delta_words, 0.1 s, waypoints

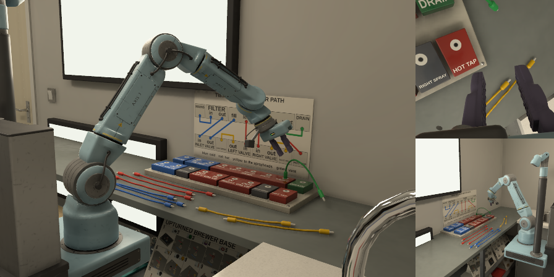R 244 287 1243, 54 84 -8, 60 -45 -66, 30. Base. Camera 474, 0 19 98, 100 -2 0

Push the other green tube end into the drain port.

R right 6 near 20 tipnear 4 ccw 7 tipleft 2 B500500500
